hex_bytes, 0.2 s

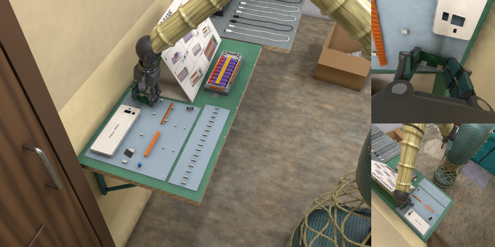R -180 897 957, -18 98 9, -87 -20 45, 65. Camera 926, -2 74 67, 100 3 0

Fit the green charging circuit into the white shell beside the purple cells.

8027F981A8008008006C4
